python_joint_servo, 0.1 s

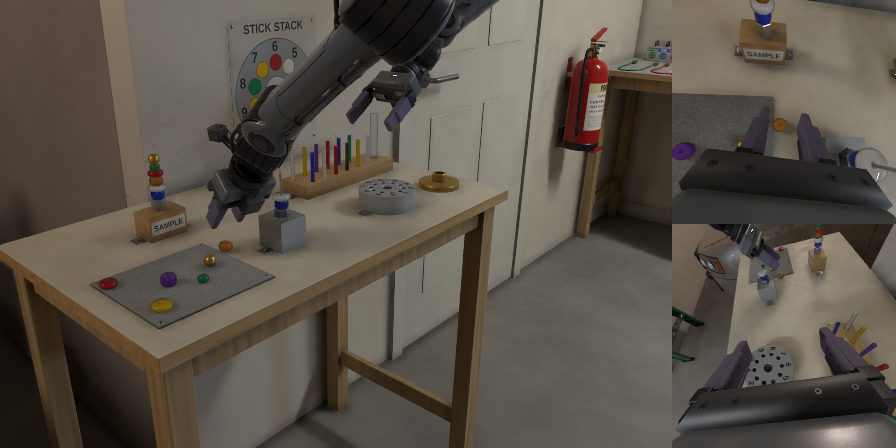R joints 48 47 -92 92 -16 12 -137, 442 -74 171, 17 81 -57, 98 -21 -1, 94. L joints 14 47 -50 79 -11 -15 -127, 518 312 67, 62 -23 -75, -35 -94 0, 39. Torso joints 671. Base. Camera -189 1100 469, 48 -79 -37, -85 -52 -1
right.servo_j([0.831, 0.824, -1.601, 1.613, -0.286, 0.209, -2.399])
right.gripper.move(0.094)
left.servo_j([0.238, 0.819, -0.866, 1.387, -0.197, -0.263, -2.219])
left.gripper.move(0.039)
torso.move(0.671)
base.move(0.000, 0.000, 0.000)

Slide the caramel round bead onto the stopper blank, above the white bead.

right.servo_j([0.831, 0.823, -1.601, 1.612, -0.286, 0.210, -2.398])
left.servo_j([0.255, 0.793, -0.887, 1.312, -0.199, -0.199, -2.257])
